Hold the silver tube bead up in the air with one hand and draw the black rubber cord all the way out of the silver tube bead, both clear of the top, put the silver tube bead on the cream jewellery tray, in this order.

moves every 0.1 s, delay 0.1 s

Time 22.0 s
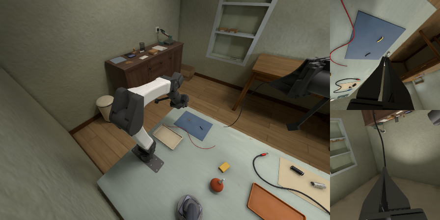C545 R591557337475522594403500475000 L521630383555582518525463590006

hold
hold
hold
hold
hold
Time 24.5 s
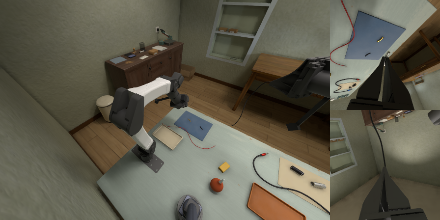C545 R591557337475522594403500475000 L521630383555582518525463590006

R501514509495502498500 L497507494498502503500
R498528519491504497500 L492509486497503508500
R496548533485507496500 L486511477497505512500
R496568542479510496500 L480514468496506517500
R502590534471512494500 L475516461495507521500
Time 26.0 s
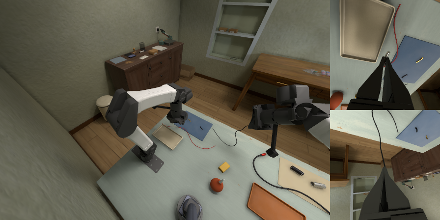C545 R600616330497582557400499495000 L509640360517599503550489586006

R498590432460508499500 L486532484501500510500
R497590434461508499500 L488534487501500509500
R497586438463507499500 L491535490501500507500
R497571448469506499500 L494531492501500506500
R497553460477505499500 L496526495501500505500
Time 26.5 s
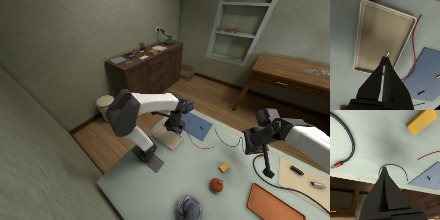C545 R599644310499598520400499502000 L503650352504600500553498584006

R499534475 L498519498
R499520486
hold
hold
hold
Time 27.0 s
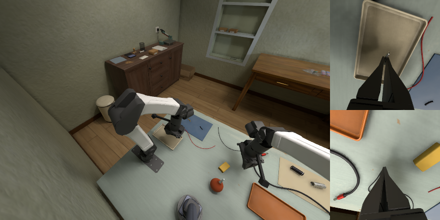C545 R599656300500600501400499506000 L503655351500600500554500584006

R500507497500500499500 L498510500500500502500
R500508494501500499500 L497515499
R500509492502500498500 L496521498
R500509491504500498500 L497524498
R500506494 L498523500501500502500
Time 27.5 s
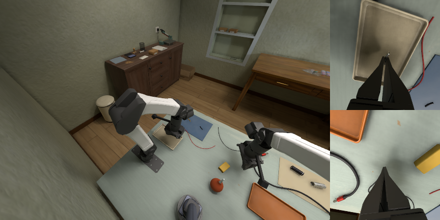C545 R599658299499600501400499506000 L502657351500600500554500584006

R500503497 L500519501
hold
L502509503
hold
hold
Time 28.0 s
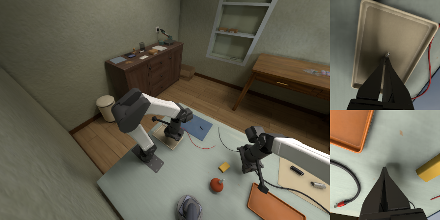C545 R598660297500600503400500506000 L501662350498600499554502584006

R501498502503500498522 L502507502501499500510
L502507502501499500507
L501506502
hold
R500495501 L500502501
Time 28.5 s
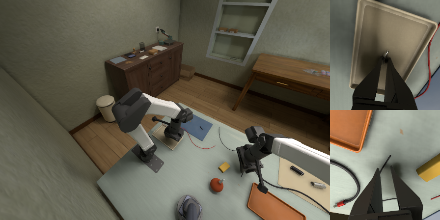C545 R599660297500600504400500506022 L502662350499600499553501584012

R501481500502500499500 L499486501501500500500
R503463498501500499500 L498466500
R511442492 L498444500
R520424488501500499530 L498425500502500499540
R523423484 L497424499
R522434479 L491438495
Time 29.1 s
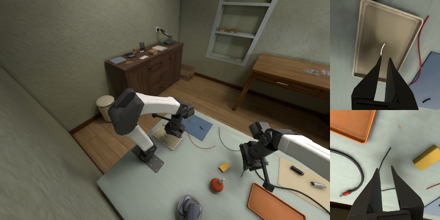C545 R601650297501600506400500507035 L504651352502600502554497584026

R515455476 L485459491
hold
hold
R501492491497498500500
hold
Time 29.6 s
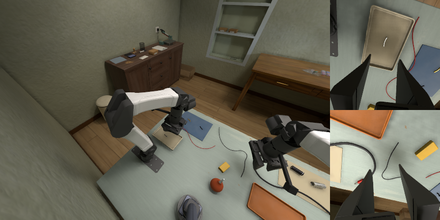C545 R605637292501600504400501507052 L501639350499600500554501584053

R502493499
hold
hold
hold
hold
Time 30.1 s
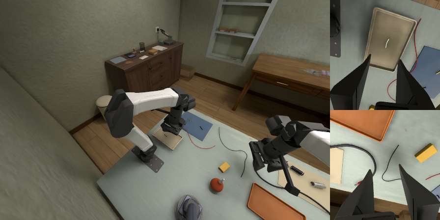C545 R605637291501600503400500506052 L501639350498600499554502584053

hold
hold
hold
hold
hold
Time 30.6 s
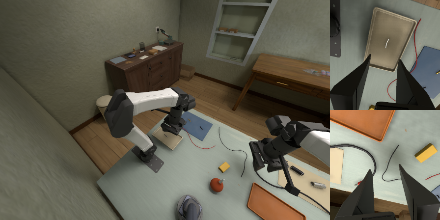C545 R605637291501600502400500506052 L501639350498600499554502584053

done
